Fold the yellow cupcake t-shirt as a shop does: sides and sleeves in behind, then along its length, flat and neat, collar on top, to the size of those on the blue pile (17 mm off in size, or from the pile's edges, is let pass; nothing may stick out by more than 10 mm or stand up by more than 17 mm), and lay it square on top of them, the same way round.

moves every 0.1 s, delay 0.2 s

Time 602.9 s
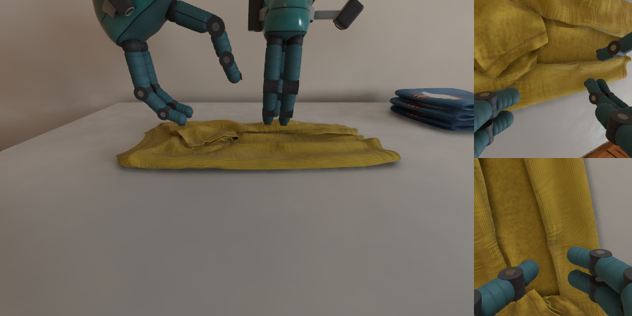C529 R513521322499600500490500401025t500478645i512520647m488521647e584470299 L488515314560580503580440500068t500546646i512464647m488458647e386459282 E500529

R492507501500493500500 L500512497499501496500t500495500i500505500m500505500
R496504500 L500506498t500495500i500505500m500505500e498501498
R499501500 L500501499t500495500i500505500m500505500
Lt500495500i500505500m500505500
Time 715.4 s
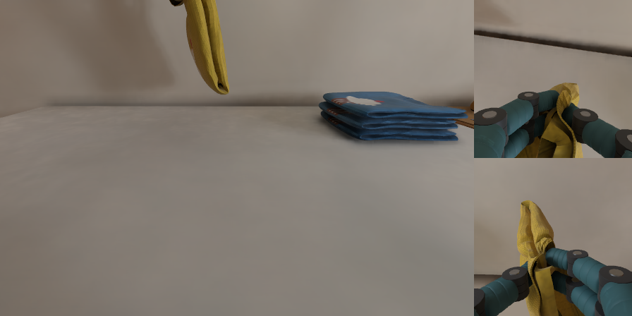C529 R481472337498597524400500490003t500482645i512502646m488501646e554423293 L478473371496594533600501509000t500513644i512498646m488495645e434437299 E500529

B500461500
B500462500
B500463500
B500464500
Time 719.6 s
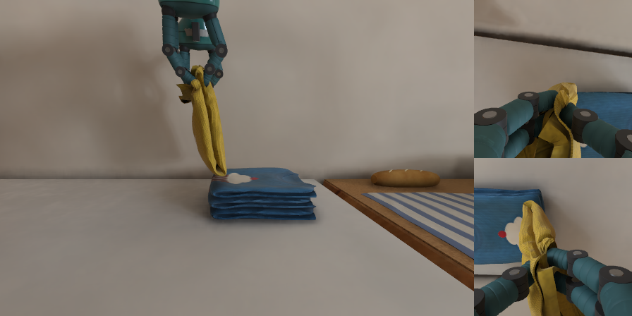C510 R480481336498597524400500490003t500482645i512502646m488501646e551431293 L477481371496594533600501509000t500513644i512498646m488495645e431445299 E500510

R491503496 L492503496
R492504497 L492503496
R493505497 L492504497
R493506496 L493506497
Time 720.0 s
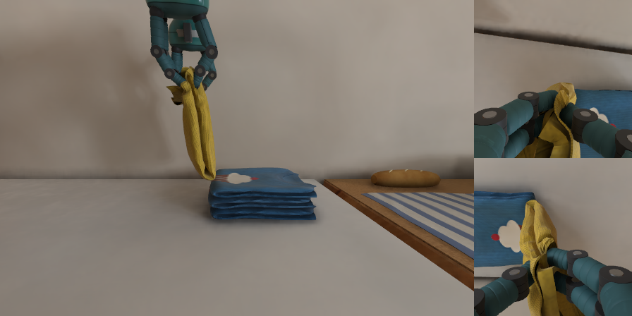C510 R477482334498597524400500490003t500482645i512502646m488501646e548431293 L473482369496594533600501509000t500513644i512498646m488495645e426446298 E500510

R494506496 L494506497
R496506497 L496506497500499499500
R498507498 L497507498
R499509498 L498508498
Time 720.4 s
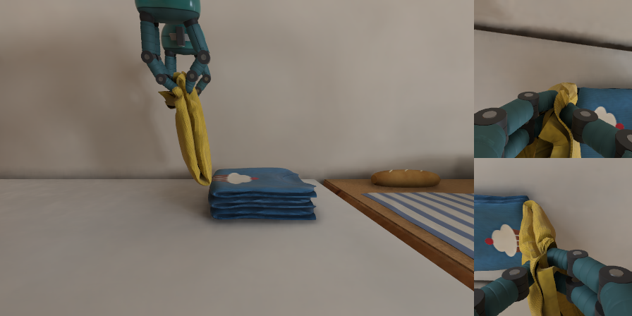C510 R474485333498597524400500490003t500482645i512502646m488501646e546433293 L470485367497594533600500510000t500513644i512498646m488495645e421447298 E500510

R500511499 L500511498
R501512499 L501513499
R502511499500500501500 L502511500500500501500
R503508500500500502500 L502508500
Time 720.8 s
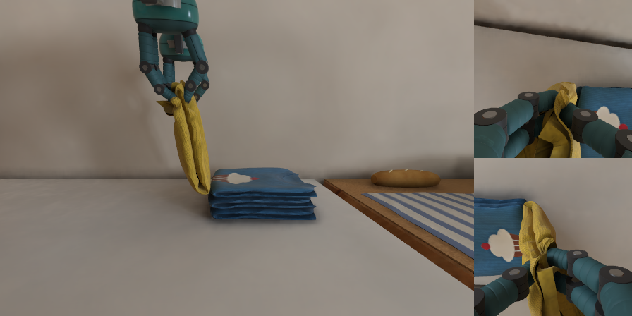C510 R474489332498597524400500490003t500482645i512502646m488501646e546434294 L470489367497594533600500510000t500513644i512498646m488495645e419449298 E500510

R506504500500500503500 L505506500500500502500
R508502500501500504500e516498501 L507503500500500504500
R510502501501500505500e521497500 L510501501501500504500
R513501502500501505500 L512501501501500504500
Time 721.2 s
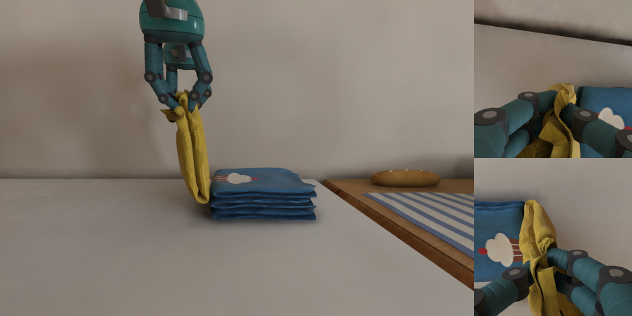C510 R475492332494597524401497490003t500482645i512502646m488501646e549436295 L471492367494594533599502510000t500513644i512498646m488495645e420451298 E500510

R515501502500501505500 L514502501501500505500
R516501502500500505500 L515501502501500505500
R517501502500500505500 L516501502501500504500
R517501502500500505500 L516501502501500504500
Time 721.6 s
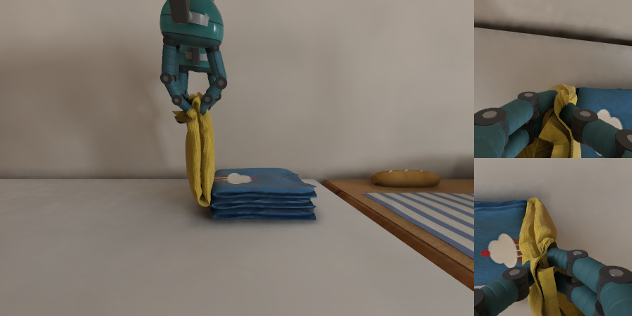C510 R481492333487596525401489491003t500482645i512502646m488501646e559435296 L477493367488593534599509510000t500512644i512498646m488495645e427450300 E500510

R516501502500500505500 L516501502501500504500
R515501502500500505500 L515501502501501504500
R514502502501500504500 L514502502501500504500
R513503501501500504500 L513502501502500504500
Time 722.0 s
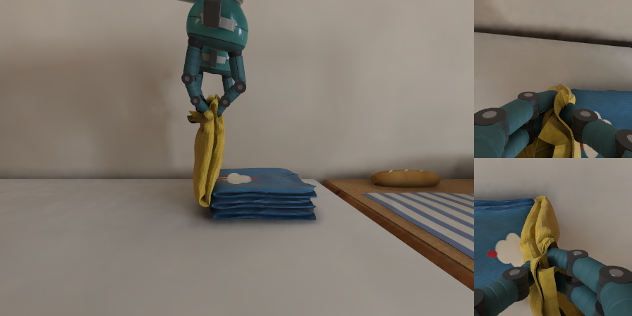C510 R489493334479595525402481491002t500482645i512502646m488501646e572438295 L484493368482592536598516510000t500512644i512498646m488495645e438450301 E500510

R512503501500500504500 L512502501502500503500
R512503502500500504500 L511503502502500503500
R511502502501500504500e517501495 L511503502502500503500
R511503501501500504500 L511503501502500503500
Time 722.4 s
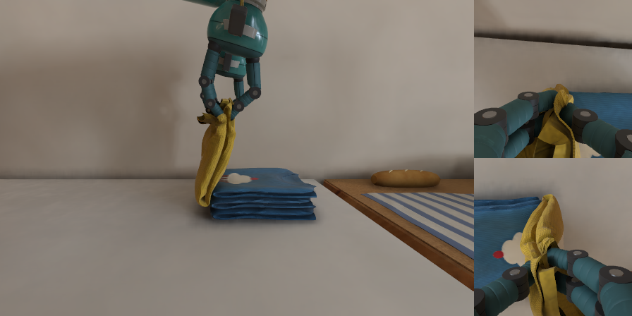C510 R493494334474593526403476490002t500482645i512502646m488501646e579440295 L489494369478590537597520510000t500512644i512498646m488495645e443450301 E500510

R511502501501500504500 L511503501502500503500
R511503502500500504500 L510503502502500503500
R510503502500499503500 L509503502501500503500
R509503502501499503500 L509503501501500503500
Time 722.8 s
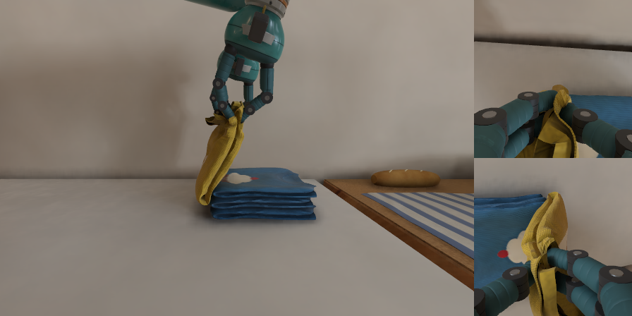C510 R498495335468591527405470490002t500482645i512502646m488501646e586441293 L494495370473588540596524511000t500512644i512498646m488495645e450450301 E500510

R508503501501500503500 L509503501502500502500
R508503501500500503500 L508503501502500502500
R508503501500500503500 L507503501501500502500
R508503501500500503500 L507503502501500502500
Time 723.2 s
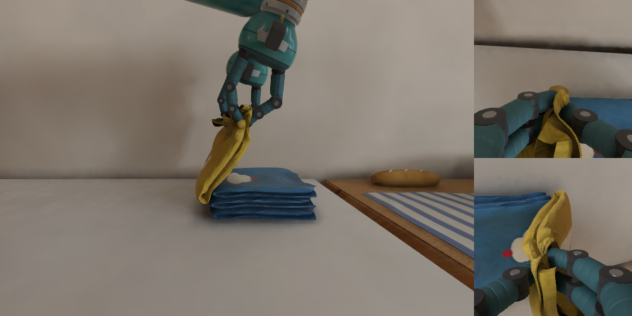C510 R502496336464589527407465489002t500482645i512502646m488501646e592443291 L497497370470586542595528511000t500512644i512498646m488495645e456451300 E500510

R507502501501500503500 L507502501501500502500
R506502501t500516493 L506502501501500502500
R503501501500500501500
hold
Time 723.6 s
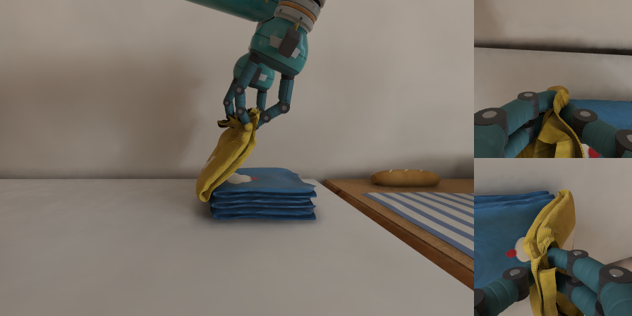C510 R505497336460587528408462489002t500482645i512502646m488501646e597446289 L501498371467584543594531512000t500512644i512498646m488495645e462453299 E500510

hold
hold
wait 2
R503502500500500501500 L503502500501500500500
R506504500501500502500 L506504501501501501500
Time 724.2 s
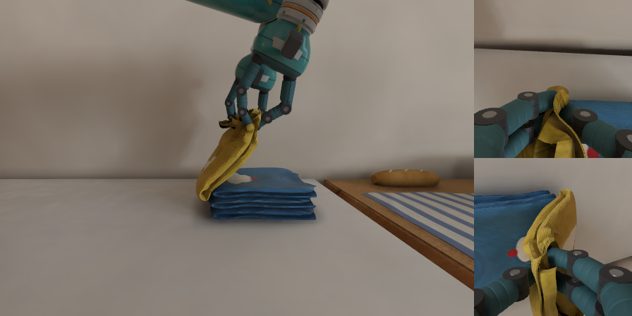C510 R505497337459587528409461489002t500482645i512502646m488501646e597446289 L501498371467584543594531512000t500512644i512498646m488495645e462453299 E500510

R509505501501501503500 L509505501501501502500
R510505501501501503500m500487493 L509505501502501502500
R510506501501501504500 L509506501
R510507501501501504500 L509508501502501502500
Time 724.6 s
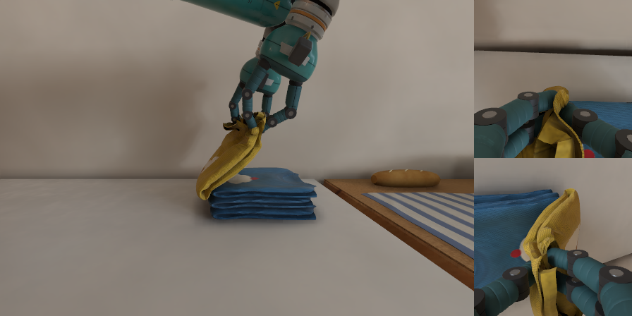C510 R508499337457585529410458489002t500482645i512502646m488501646e600447288 L503500372466583545594533512000t500512644i512498646m488495645e465454298 E500510

R511508502501501504500 L510508501503501502500
R511509502501501504500 L511508501503501502500
R511510502501501505500 L511509502503501502500
R511510502501501505500e513506491 L511510502503501502500
